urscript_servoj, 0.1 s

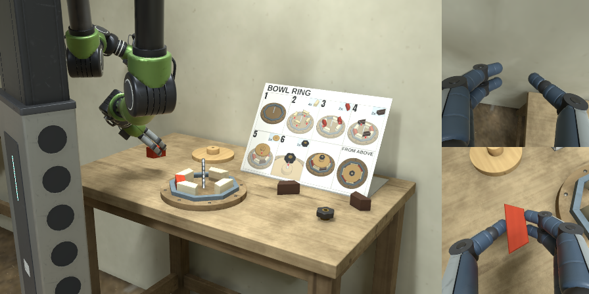R joints -80 0 80 137 38 0, 296 198 84, 68 -5 -74, -3 -100 4, 21, tips 0 -19 145, 12 20 146, -12 20 146. L joints 62 8 93 63 -88 37, 481 619 262, 74 35 -57, 42 -91 0, 36, tips 0 27 145, 12 -26 146, -12 -26 146. Torso joints 807. Base. Camera -436 -1231 600, 54 79 -31, 83 -56 0
servoj([-1.3994, -0.0080, 1.3881, 2.3859, 0.6669, -0.0073]) # right
rq_move(213) # right
set_thumb([0.000, -0.019, 0.145]) # right
set_index([0.012, 0.020, 0.146]) # right
set_middle([-0.012, 0.020, 0.146]) # right
servoj([1.0812, 0.1410, 1.6191, 1.1031, -1.5358, 0.6455]) # left
rq_move(182) # left
set_thumb([0.000, 0.027, 0.145]) # left
set_index([0.012, -0.026, 0.146]) # left
set_middle([-0.012, -0.026, 0.146]) # left
set_torso([0.807])
set_base([0.000, 0.000, 0.0000])

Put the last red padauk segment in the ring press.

servoj([-1.3882, 0.0295, 1.4350, 2.2450, 1.0379, 0.2860]) # right
rq_move(243) # right
set_thumb([0.000, -0.007, 0.140]) # right
set_index([0.012, 0.010, 0.143]) # right
set_middle([-0.012, 0.010, 0.143]) # right
servoj([1.0809, 0.1421, 1.6173, 1.1028, -1.5353, 0.6455]) # left
set_index([0.012, -0.025, 0.146]) # left
set_base([0.000, 0.000, 0.0002])
